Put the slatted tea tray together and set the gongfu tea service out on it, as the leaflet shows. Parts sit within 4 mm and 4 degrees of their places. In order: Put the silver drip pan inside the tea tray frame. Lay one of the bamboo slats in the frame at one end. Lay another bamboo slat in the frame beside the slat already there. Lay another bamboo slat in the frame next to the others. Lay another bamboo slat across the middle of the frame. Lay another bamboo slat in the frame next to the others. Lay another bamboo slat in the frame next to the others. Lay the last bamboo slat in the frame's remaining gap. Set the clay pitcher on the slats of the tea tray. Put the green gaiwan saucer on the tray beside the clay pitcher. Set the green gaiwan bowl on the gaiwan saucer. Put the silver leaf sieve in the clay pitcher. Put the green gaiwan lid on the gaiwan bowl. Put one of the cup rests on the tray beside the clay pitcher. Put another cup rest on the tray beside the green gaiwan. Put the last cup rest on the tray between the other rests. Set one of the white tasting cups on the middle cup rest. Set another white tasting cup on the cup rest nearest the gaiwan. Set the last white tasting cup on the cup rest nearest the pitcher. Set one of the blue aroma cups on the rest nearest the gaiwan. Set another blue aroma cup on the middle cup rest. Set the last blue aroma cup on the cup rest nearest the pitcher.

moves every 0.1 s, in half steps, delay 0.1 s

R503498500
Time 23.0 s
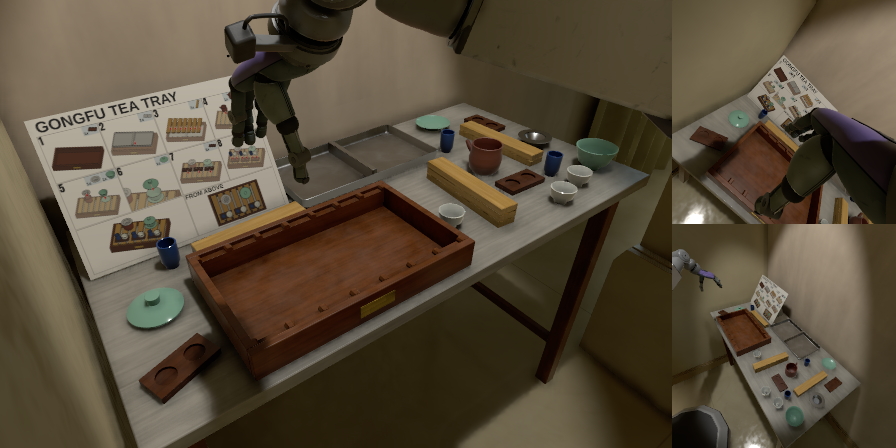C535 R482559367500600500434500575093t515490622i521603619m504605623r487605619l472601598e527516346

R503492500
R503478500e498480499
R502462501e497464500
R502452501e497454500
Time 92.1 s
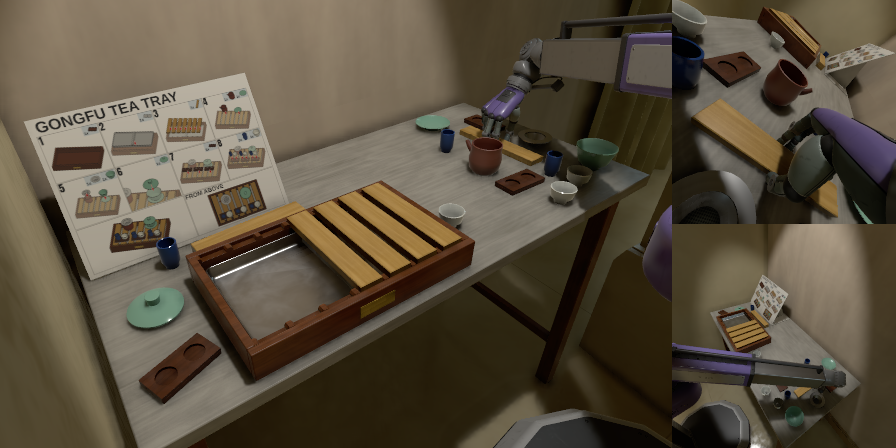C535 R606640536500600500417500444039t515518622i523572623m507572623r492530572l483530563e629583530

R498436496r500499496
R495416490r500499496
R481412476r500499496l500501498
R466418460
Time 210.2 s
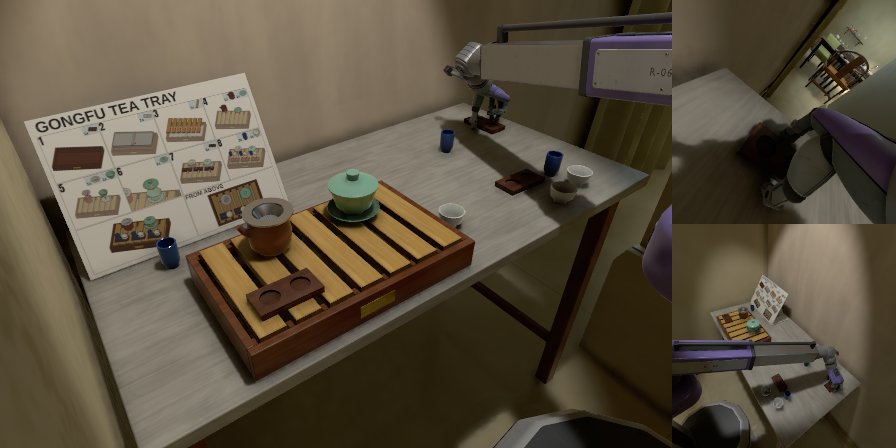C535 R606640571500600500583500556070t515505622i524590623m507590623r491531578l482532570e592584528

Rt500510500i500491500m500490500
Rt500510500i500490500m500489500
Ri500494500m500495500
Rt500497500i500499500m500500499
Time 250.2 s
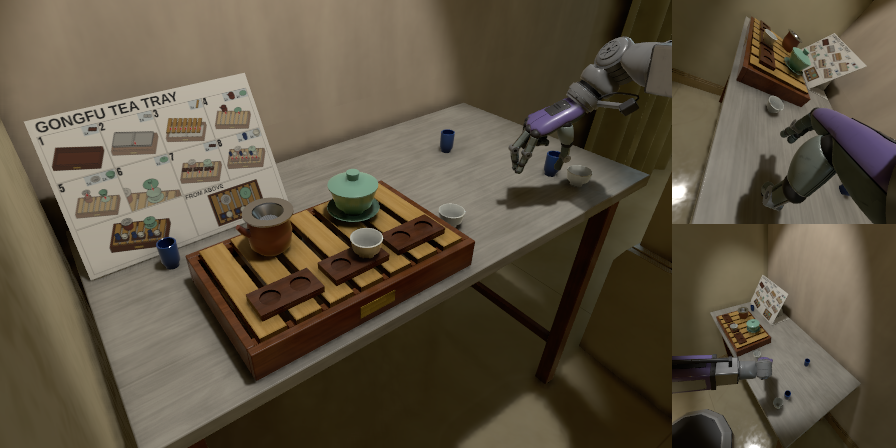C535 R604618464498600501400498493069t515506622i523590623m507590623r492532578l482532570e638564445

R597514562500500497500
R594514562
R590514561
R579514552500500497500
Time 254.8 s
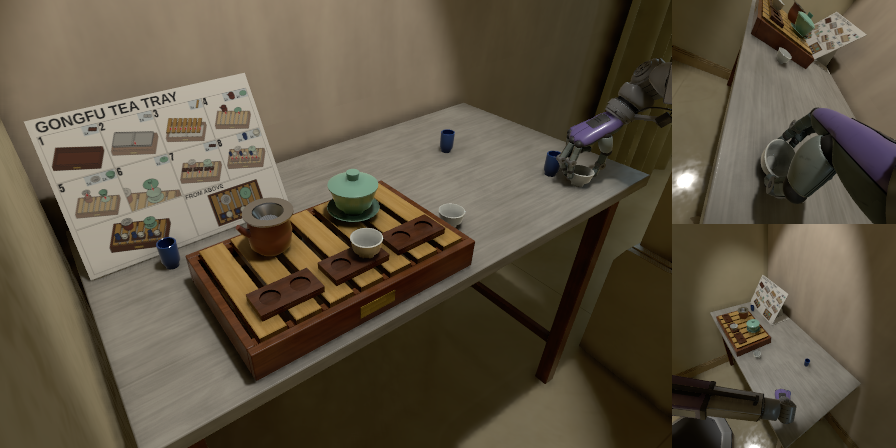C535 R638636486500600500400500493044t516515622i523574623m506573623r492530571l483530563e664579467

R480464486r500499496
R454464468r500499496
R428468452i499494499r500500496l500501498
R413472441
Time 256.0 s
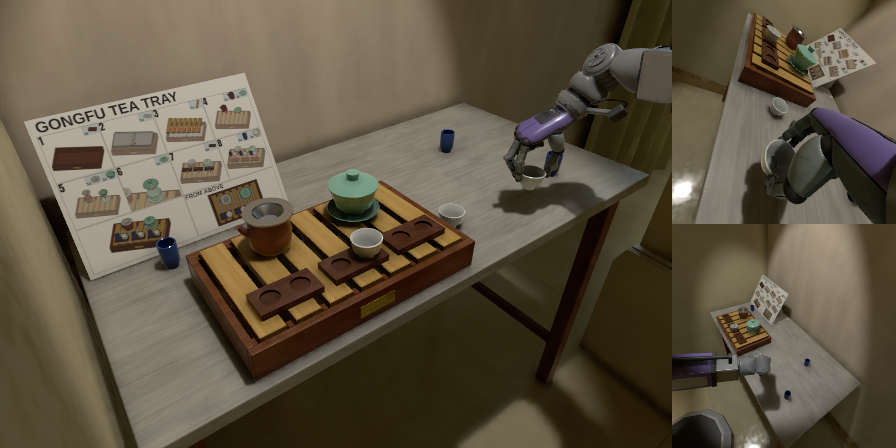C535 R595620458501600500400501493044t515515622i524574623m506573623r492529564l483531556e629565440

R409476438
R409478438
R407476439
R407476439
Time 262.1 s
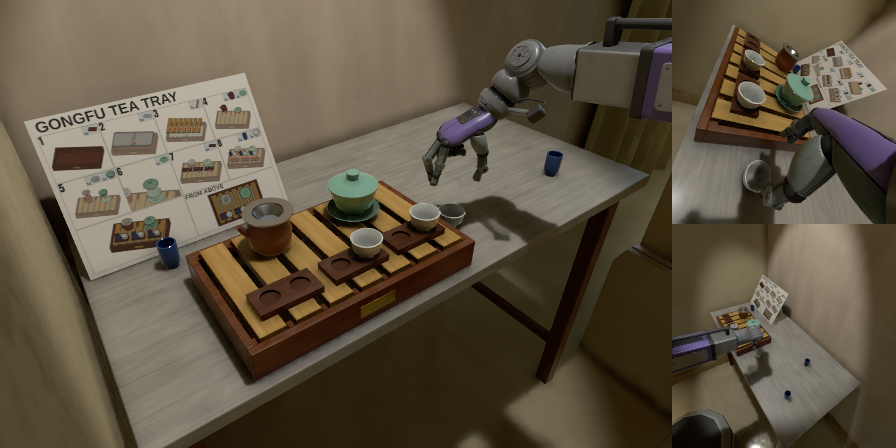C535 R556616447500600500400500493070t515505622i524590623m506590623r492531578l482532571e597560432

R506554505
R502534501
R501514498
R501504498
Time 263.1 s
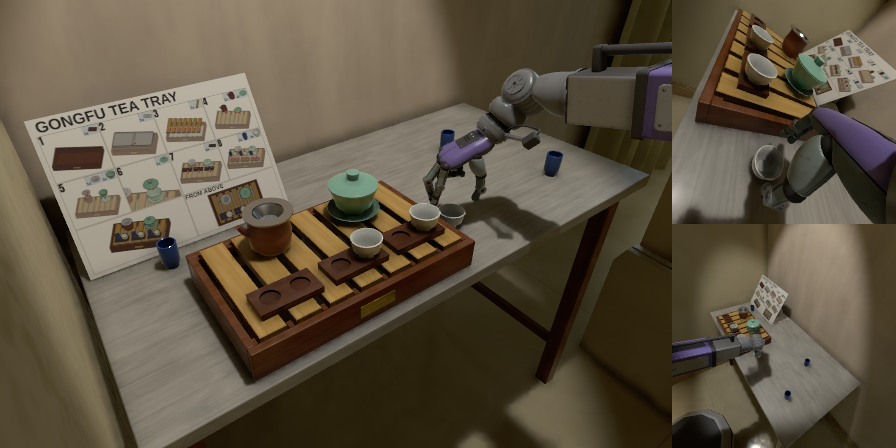C535 R557628449500600500400500493070t515505622i524590623m506590623r492531578l482532571e598571434

R501538498
R501534498
R500522500
R502510501
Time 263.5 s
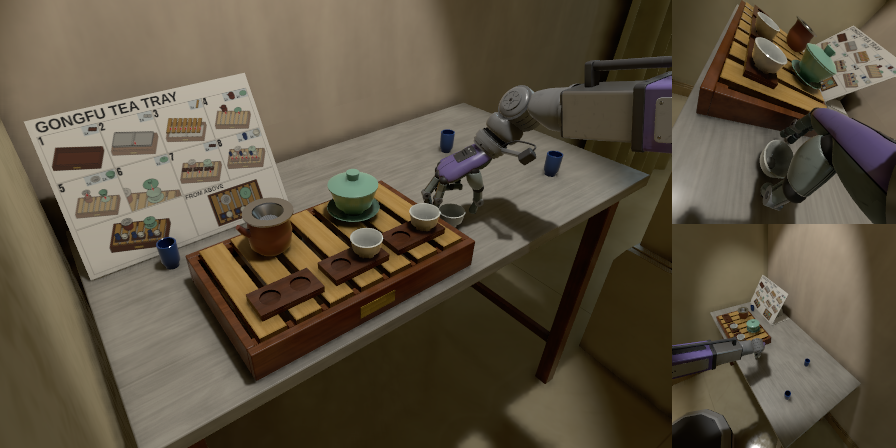C535 R557635449500600499400500493070t515505622i524590623m506590623r492531578l482532571e598577434

R503502500
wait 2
Rt500502500m500499500
Rt500506500i500496500m500495500
Rt500509500i500493500m500492500
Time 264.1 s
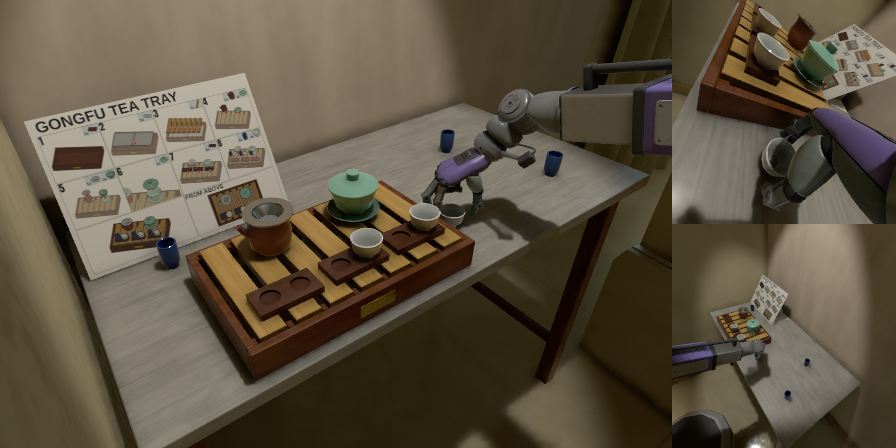C535 R557636449500600500400500493069t515505622i524590623m506589623r492531578l482532571e598578435

Rt500511500i500490500m500489500
Ri500489500m500489500
Rt500506500i500494500m500495500
Rt500504500i500495500m500495500
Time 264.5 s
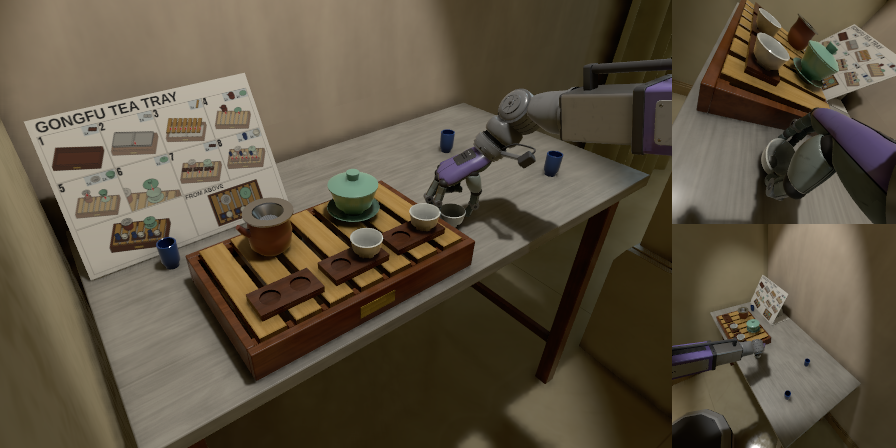C535 R557636449500600500400500493047t515516622i524578623m506577623r492531578l482532571e598578435

Rt500497499i500499500m500498499l501500500
Rt501502499i499497500m500496499r500499497l501500498
Rt501508498i499495499m500494498r500499496l502499496
Rm500496499r500499496
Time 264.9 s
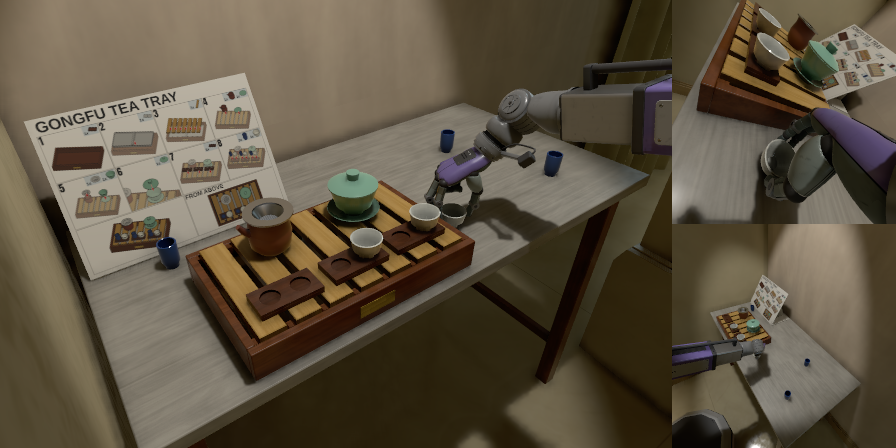C535 R557636449500600500400500493046t515515622i524576623m506575623r492531577l482532569e598578435

Rt500512498i500492499m500493499r500499496l502499496
R501496498r500499496l501499496
R501482498m500492499r500499496l501499496
R500464500t500512498m500493499r500499496l501499496
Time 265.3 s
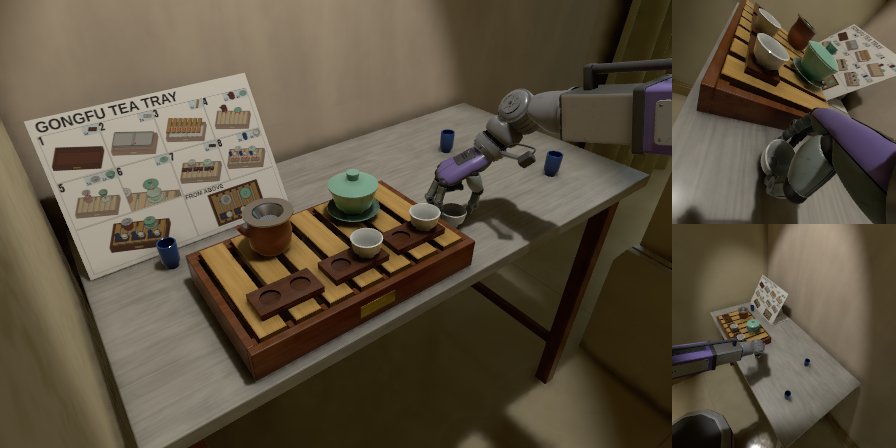C535 R557635448500600499400500493044t515515622i524574623m506574623r492529572l483531564e598578435

R502440501i499494500r500499496l501500496
R503420500r500499496
R501408498r500499496
R498408496r500500496l500501498
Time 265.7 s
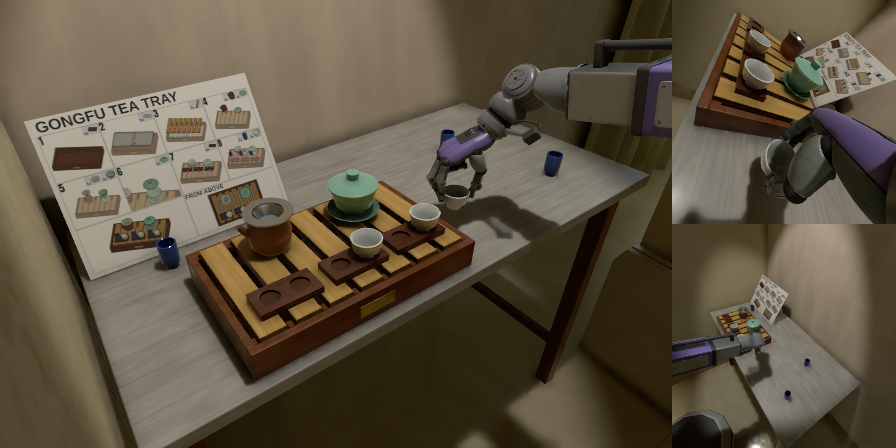C535 R557622449500600500400500493044t515515622i524574623m506574623r492528568l484530559e598569434

R486410485
R472416474
R451432456r499501497
R434454441
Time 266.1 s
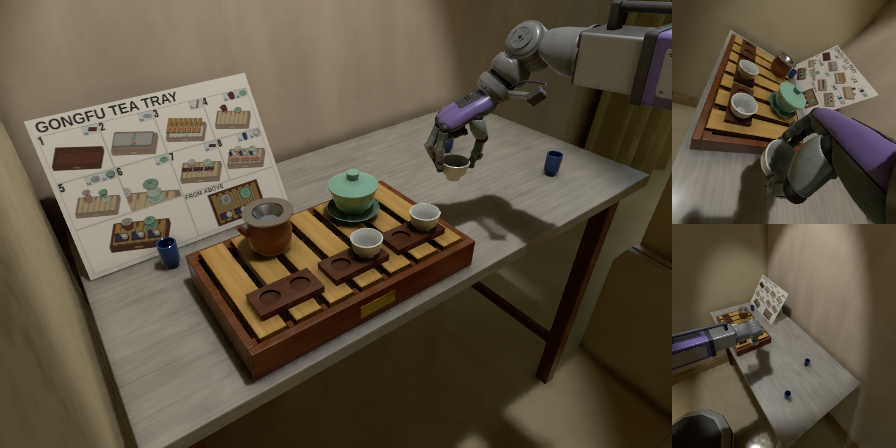C535 R553604445500600500400500493044t515515622i524574623m506574623r492528565l483531557e596554431

R422476431
R419490428
R418496427
R418496424
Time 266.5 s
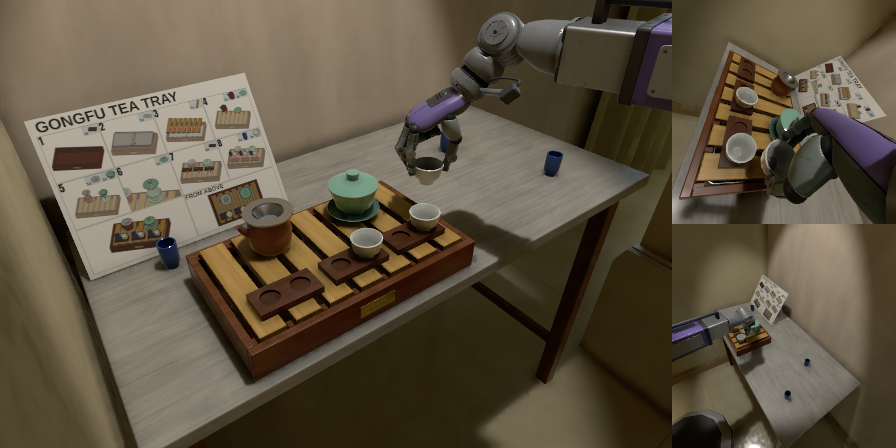C535 R537600431500600500400500493044t515515622i524574623m506574623r492529564l483531557e584549420

R418496424
R416496426
R418498427
R418496427
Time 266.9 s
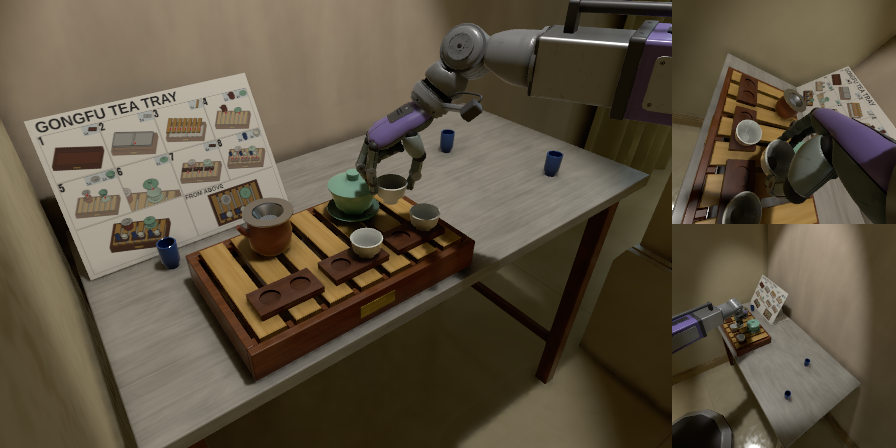C535 R519600415500600500400500493044t515515622i524574623m506574623r492529564l483531557e569548408

R419496425
R419496425
R419498425
R418500427
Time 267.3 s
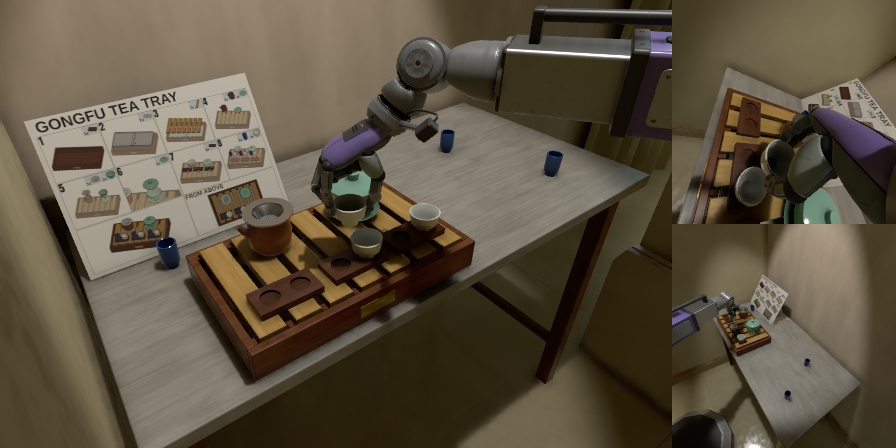C535 R501599400500600500400500493044t515515622i524574623m506574623r492529564l483531557e553548396

R422512431
R430528437
R454548458499500502500
R479558479
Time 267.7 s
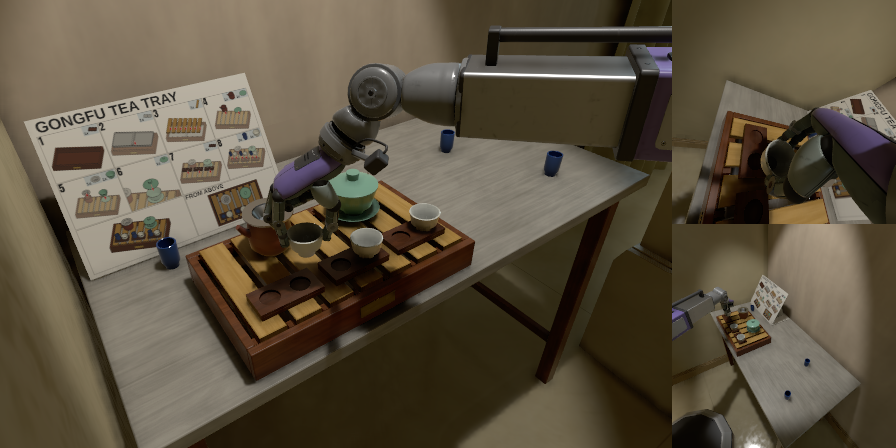C535 R485603386500600500400500493044t515515622i524574623m506574623r492529564l483531557e538551384

R495550493
R501532498
R503516500
hold
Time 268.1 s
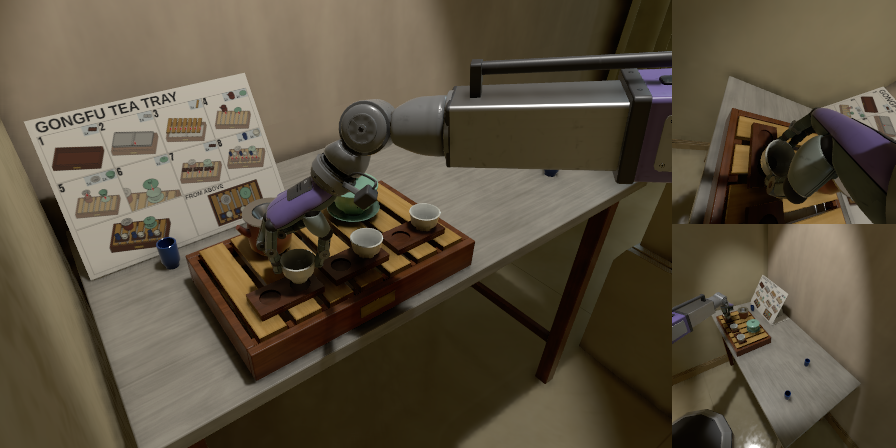C535 R484613384500600499400500493044t515515622i524574623m506574623r492529564l483531557e535559382

hold
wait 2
R502500501503500503500
R502504501506500502500
R502508501506500502500
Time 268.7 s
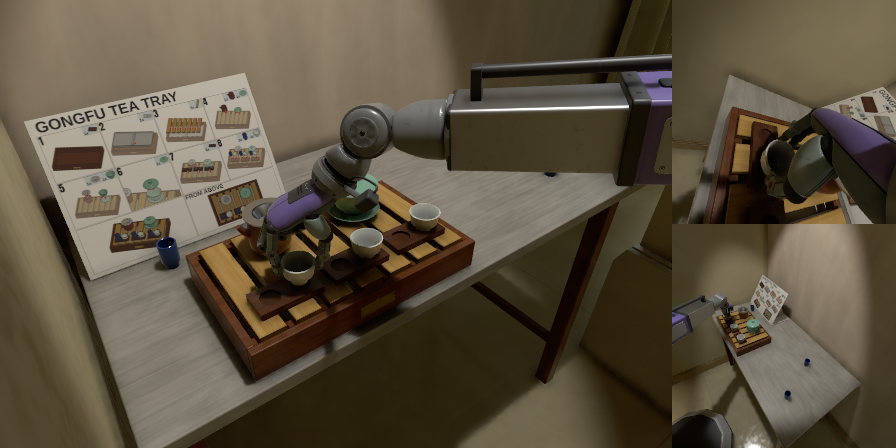C535 R484614384499600501400499493044t515515622i524574623m506574623r492529564l483531557e535560382

R502510501504500501500
R503512500
R503510500
hold
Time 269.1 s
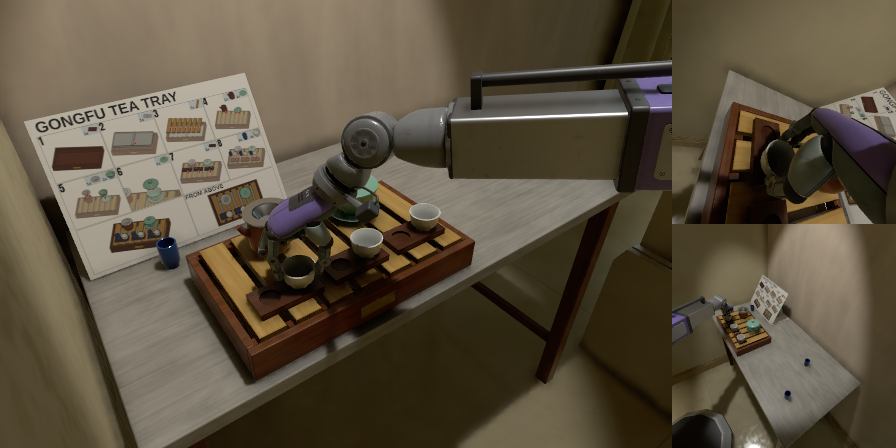C535 R484617384499600503400499493044t515515622i524574623m506574623r492529564l483531557e536562381

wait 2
Rt500506499i500497500m500496499r500500499
Rt500501500i500499500m501500500r500500499l500500499
Rt500499500i500501500m500501500r499500500l499500500
Rt500499500r499500500l500500501
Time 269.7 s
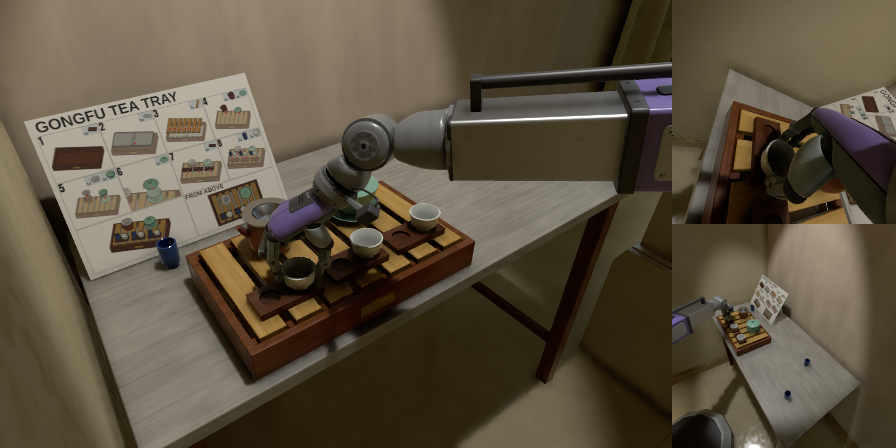C535 R484617384498600503400499493045t515514622i524575623m507575624r492529564l483531556e536563381

Rt500499500i500501500m500501500r500501500l501500501
Rt500499500i500501500m500501500r501500500l501500500
Rt500495500i500505500m500505500l501500501
Rt500493500i500510500m500510500r500501504l500500506
Rt500492500i500511500m500512500r499501506l500500509
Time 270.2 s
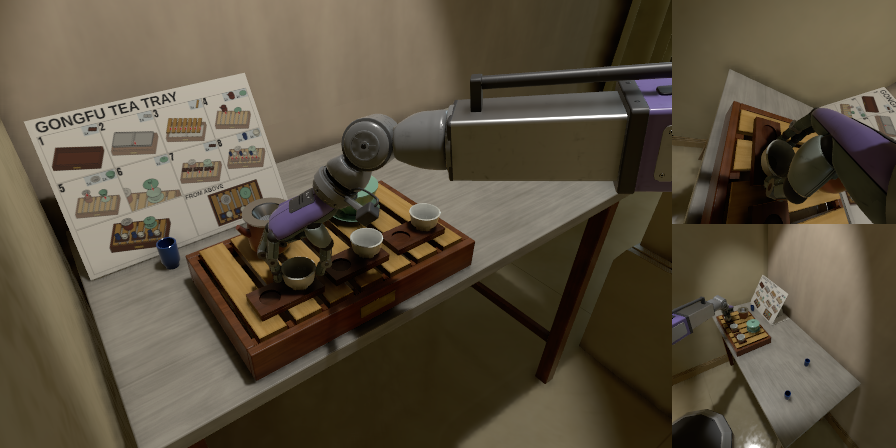C535 R484617384498600503400499493050t515512622i524577623m506577624r492529565l483531557e536563381

Rm500508499l500499508
Rt500499500r499500503l500501507
Rt500502500r500501503
Rr500501503l500502505
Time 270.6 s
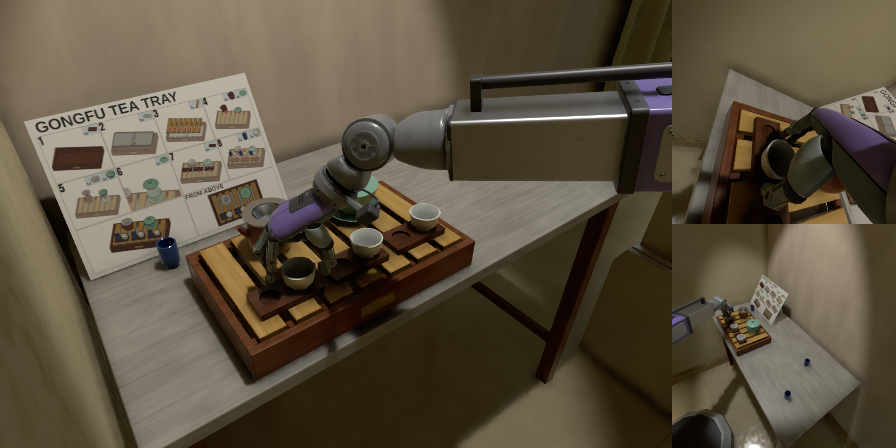C535 R484617384498600503400499493068t515505622i524588623m507588623r492530573l482531566e536563381

Rr500501503l501501502
R502486501r500501503l500501502
R502466501l501501502
R506446502
R510432506
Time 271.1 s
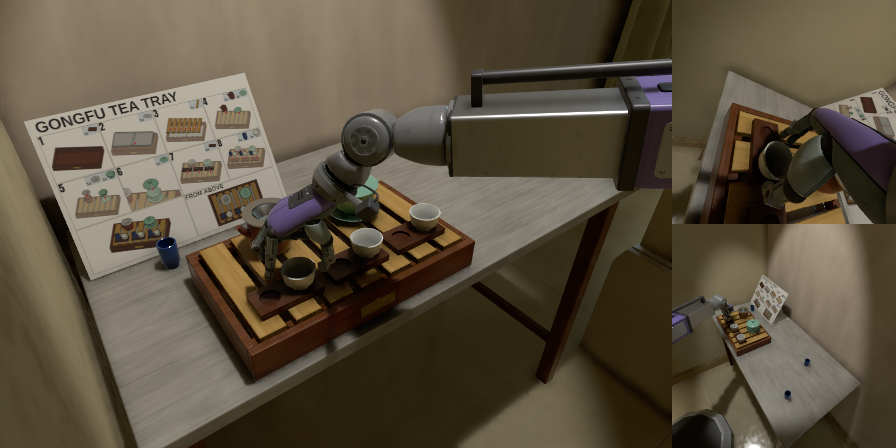C535 R483614385498600503400499493067t514507622i524588623m507588623r492532577l482532569e536561381

R529434522500504500500l500500501
R557450544498506499500
R581472562498508499500
R589490568500510500500
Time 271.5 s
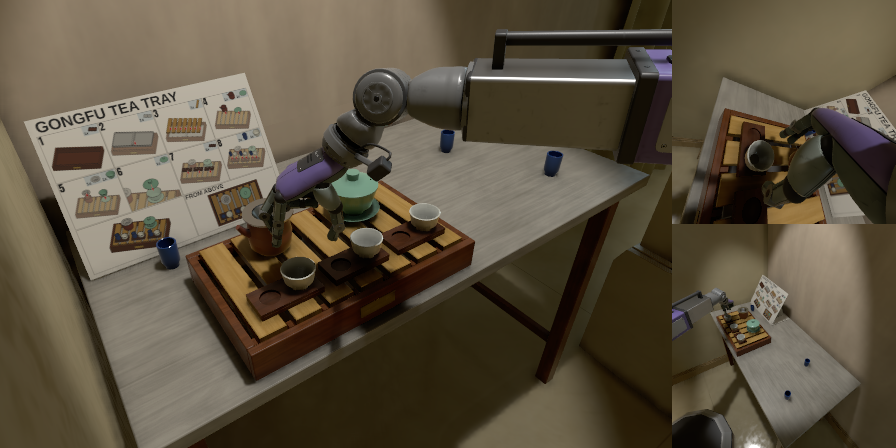C535 R489602389499600503400499495067t514507622i524588623m507588623r492532578l482532570e542550384

R592500574500510500500
R594504575500510500500
R594504572498510499500
R594504572498510499500
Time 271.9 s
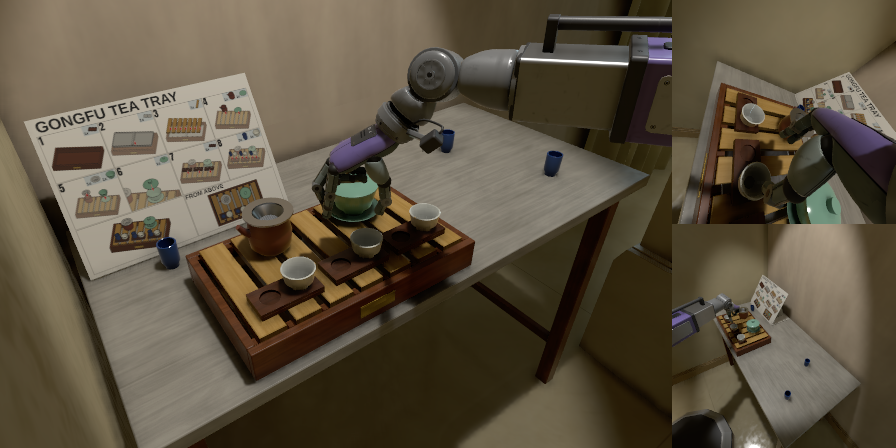C535 R508601404498600502400498502067t514507622i524588623m507588623r492532578l482532571e559550394

R595504574501508498500
R595504574501508498500
R595504574498510499500
R594506575498510499500
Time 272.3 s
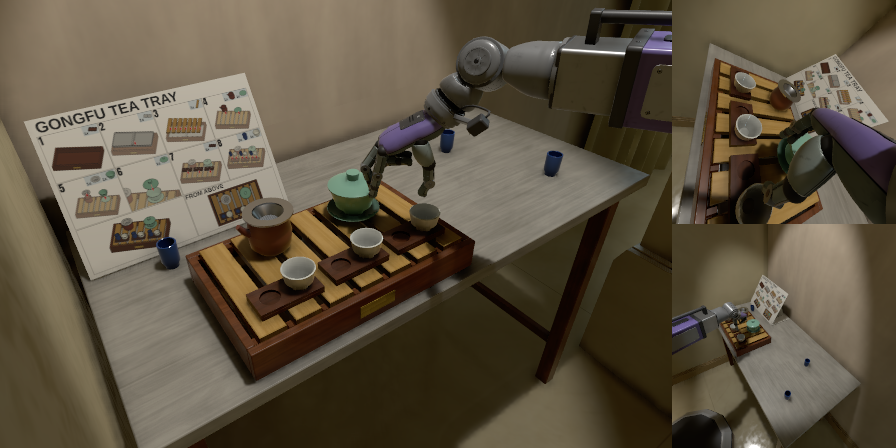C535 R527602419498600502400498508067t514507622i524588623m507588623r492532578l482532571e576551404

R592506574501510498500
R592504574501510498500
R594504575500510497500
R594504575500510497500
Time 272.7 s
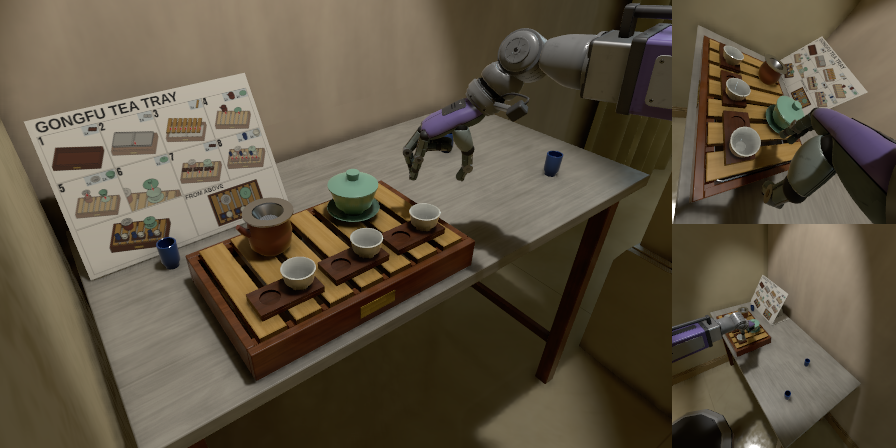C535 R546603434498600501401498516067t514507622i524588623m507588623r492532578l482532571e592552414

R594504572501510498500
R595504574500510500500
R594504572498510499500
R594504575500510497500
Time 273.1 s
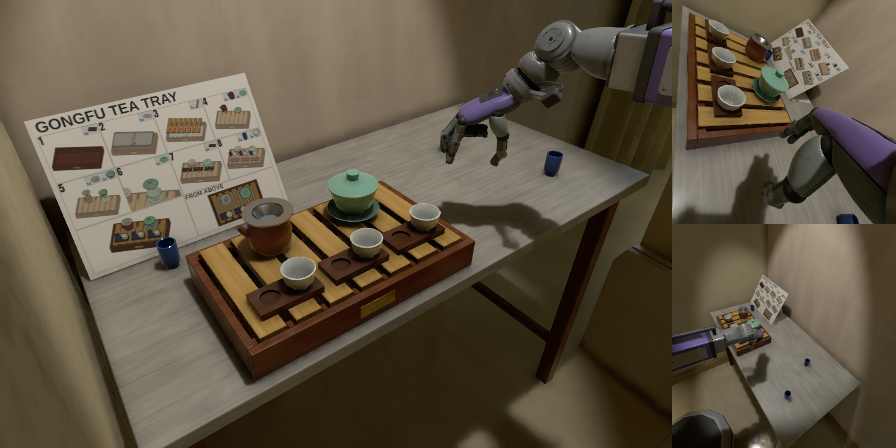C535 R565604449498600501403498523067t514507622i524588623m507588623r492532578l482532571e607552425

R592504574501510498500
R594504575501510498500
R592504574500510497500
R592504574498510499500
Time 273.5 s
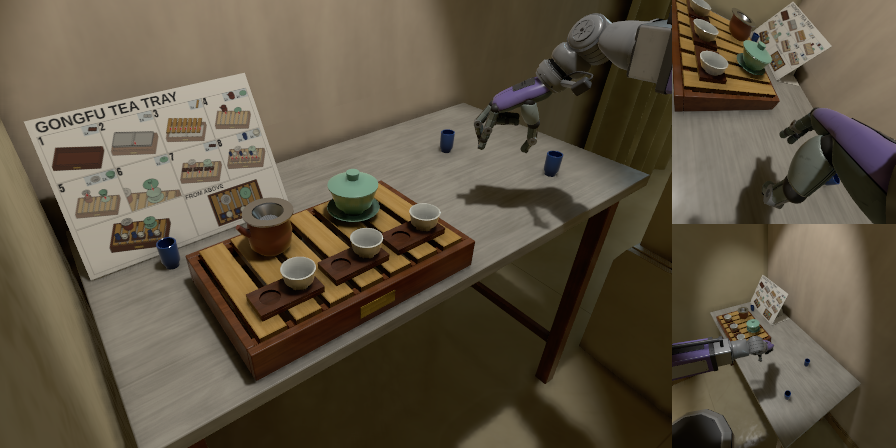C535 R584605464499600501404499529067t514507622i524588623m507588623r492532578l482532571e622553436

R592504574500510500500
R594506572501510498500
R594506572500510497500
R592504574500510497500
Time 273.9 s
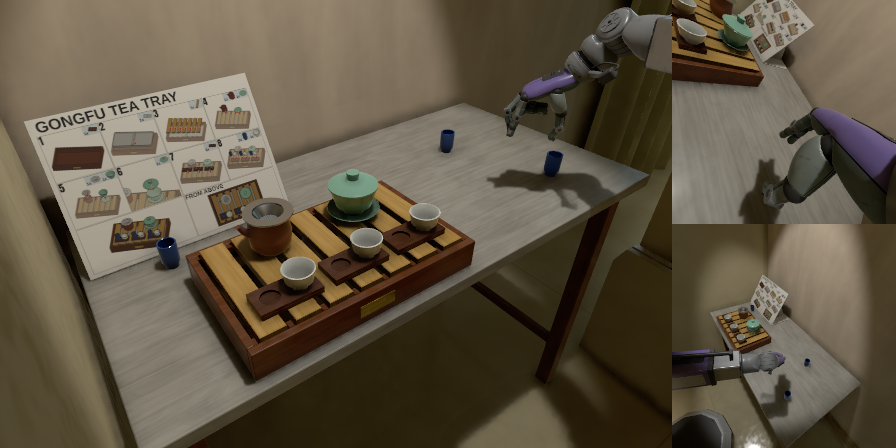C535 R603607479499600500407499536067t514507622i524588623m507588623r492532578l482532571e637554448

R591510572501510498500
R585524567501508498500
R566542552500506500500
R542560534
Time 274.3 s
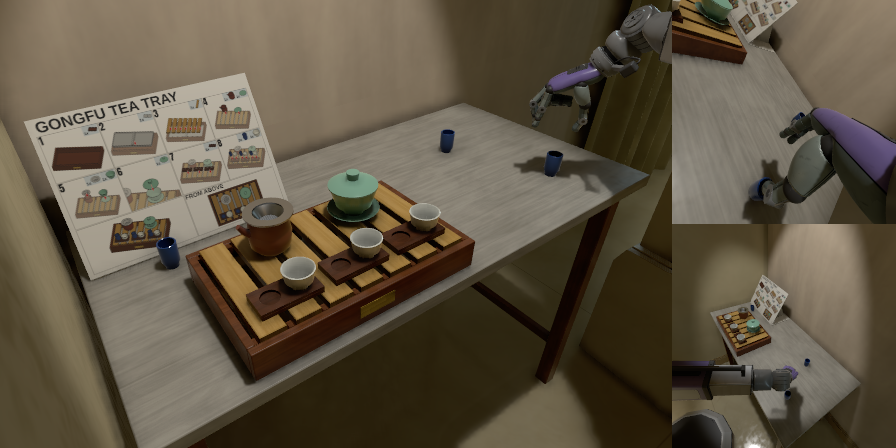C535 R622609494499600500409499542067t514507622i524588623m507588623r492532578l482532571e651557461

R521560515501502498500
R507546504
R501526498
hold
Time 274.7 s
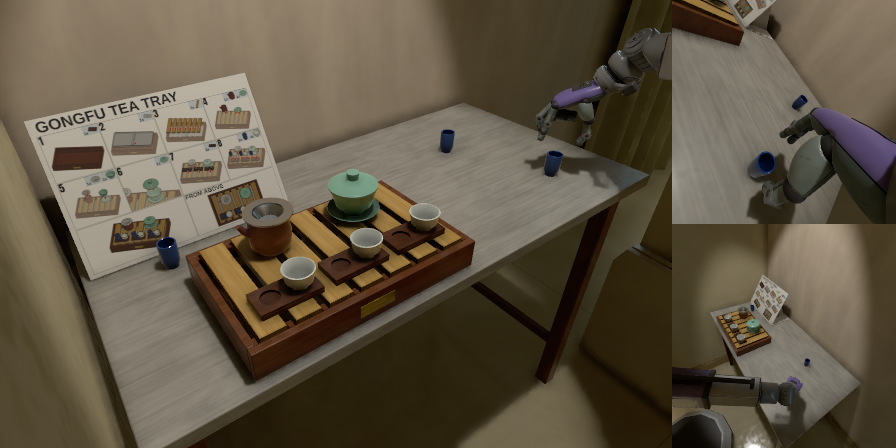C535 R628621499499600500410499543067t514507622i524588623m507588623r492532578l482532571e656566465

hold
hold
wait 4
R498500499
hold
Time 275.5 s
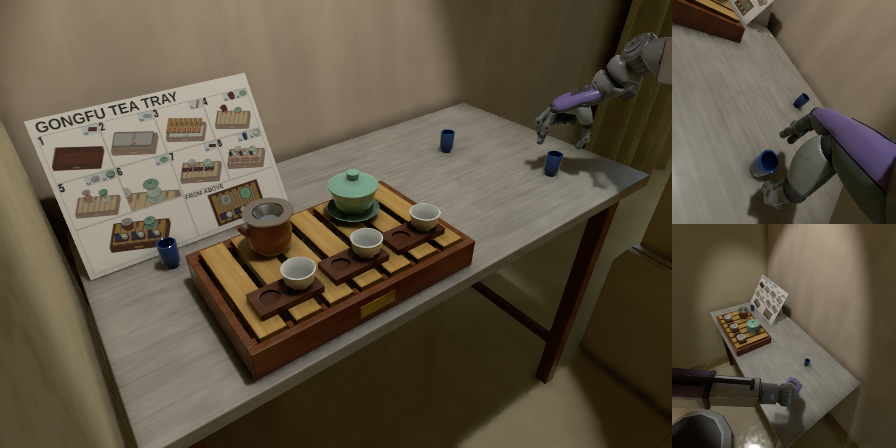C535 R628622499500600500410500544067t514507622i524588623m507588623r492532578l482532571e656567465

hold
hold
R498510496500502500500t501504500i499499500m500496500
R497522495t501505500i499498500m500495500
R498534496i500497500m500495500
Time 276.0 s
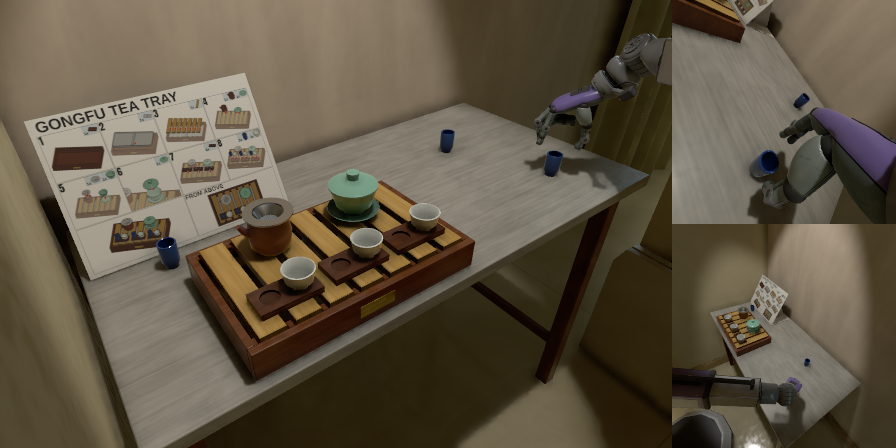C535 R627623499500600500410500544065t515507622i524588623m506588623r492532578l482532571e655568465

R501536498t500503500i500496500m500496500
R501532498i500496500m500497500
R501522498t500502500i500496500
R500510500t500499500i500501500
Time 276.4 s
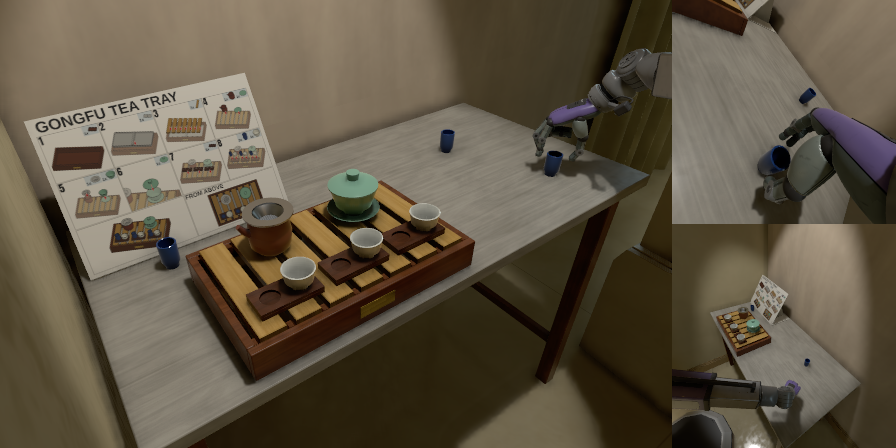C535 R627630498500600500410500544055t515512622i524584623m506582623r492532578l482532571e655574465

Rt500503500i500498500m500497500r500499499l501500499
Rt500499500i500499500m500499500r500499500l501500500
Rt500502500i500499500
Rt499500500m500499500
Rt500504500i500497500m500495500
Rt500507500i500493500m500492500
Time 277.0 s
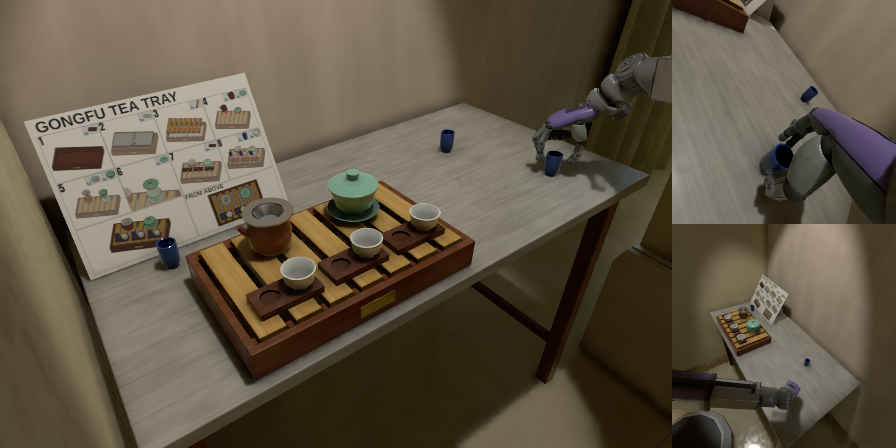C535 R627632498500600500410500544052t515514622i524582623m506580623r492531578l482532570e655575465

Rt500510500i500490500m500490500
Rt500509500i500489500m500489500
Ri500494500m500495500
Rt500498500i500494500m500500499
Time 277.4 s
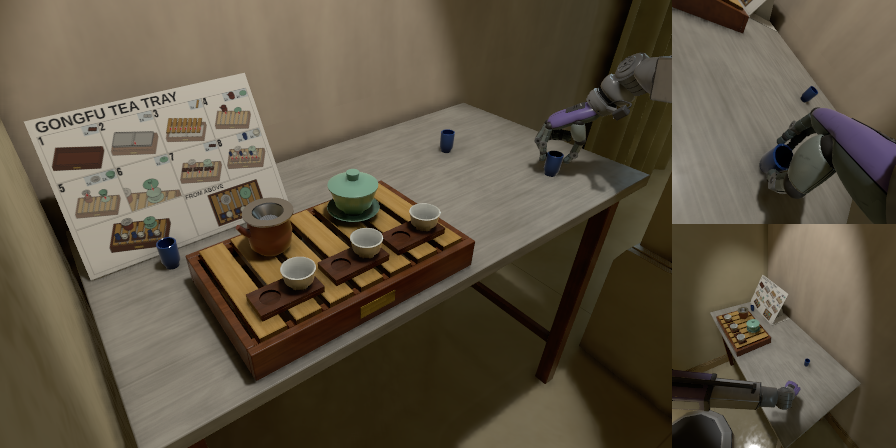C535 R627632498500600500410500544033t515523622i524572623m506569623r492531578l482532570e655575465

Rt500502499i500498500m500497499
Rt500507498i500496499m500495499r500499497l500500498
Rt501511497i499496499m500494499r500499496l501499496
Rt501508498i500497499r500499496l502499496
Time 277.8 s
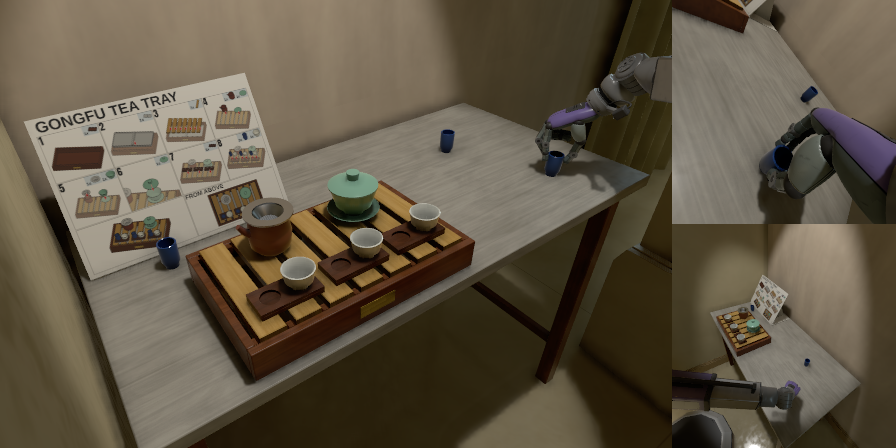C535 R627632498500600500410500544030t515523622i524567623m506568623r492531578l482532570e655575465

Rt501509498i500496499m500494498r500499496l502500496
R500496497r500499496l502500496
R500482497r500499496l501499496
R492468493m499494498r500499496l501499496
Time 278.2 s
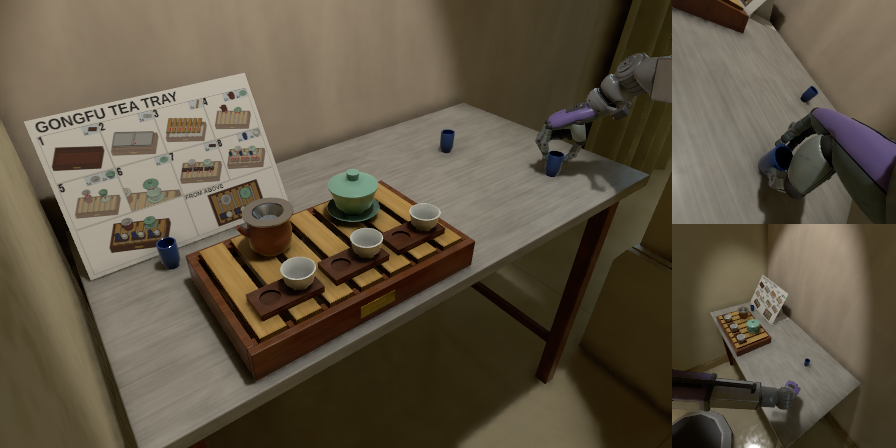C535 R627632498500600500410500544029t515523622i524567623m507568623r492530573l483531564e655575465

R471460475r500499496l500500497
R445460453r500499496l500500498
R426464436r500499496l500500498
R420466431t500510497m500493498r500500496l500500498
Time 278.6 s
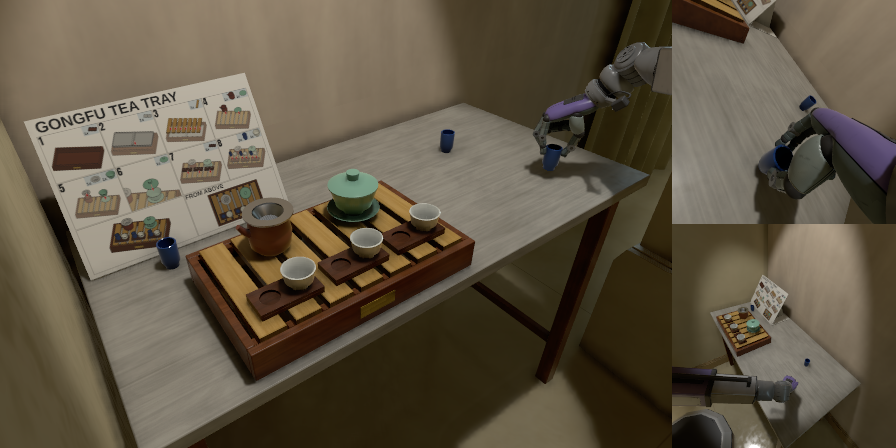C535 R621625493500600500410500544029t515523622i524567623m506567623r492528569l483530560e650569460

R418468430t501511497i499495499
R416468428t501513497i499494499m500492498
R415470427r500500497
R418470427l501501500
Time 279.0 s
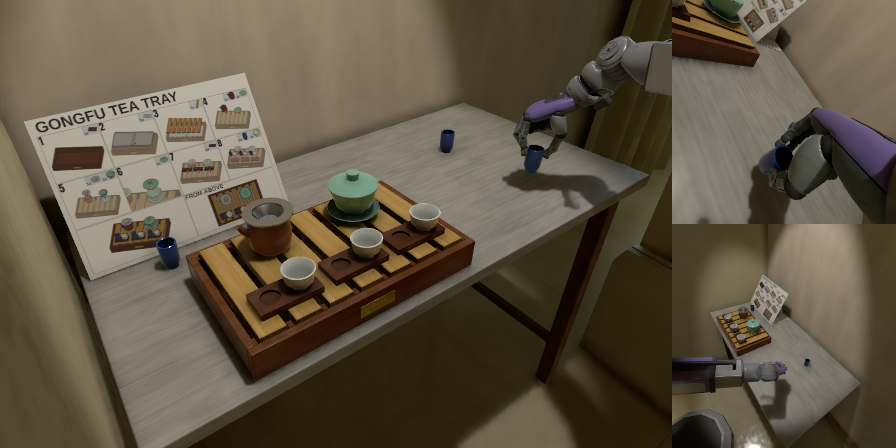C535 R604618479500600500410500545028t515524622i524566623m506567623r492528566l483530557e636563446

R418470430i499495499
R415468430
R414470434
R413468436
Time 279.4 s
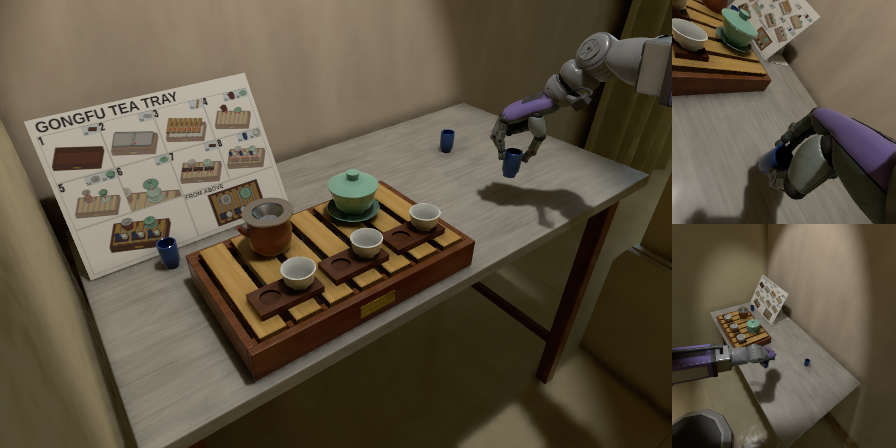C535 R587612464500600500410500545028t515524622i524566623m506567623r493528564l483531557e623558432

R410470439
R409470440
R409470440
R411470437
